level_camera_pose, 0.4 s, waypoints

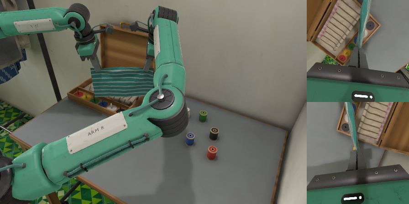R -26 456 817, -31 94 13, 2 -13 99, 2. L -217 458 818, 16 98 13, -1 13 -99, 2. Base. Camera 676, 0 61 79, 100 0 0
R493614454469594513502487599002 L446615454516598513499513401002 B500500500

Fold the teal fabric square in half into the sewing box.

R491614457471592525509477597002 L443615461515596522492524403001
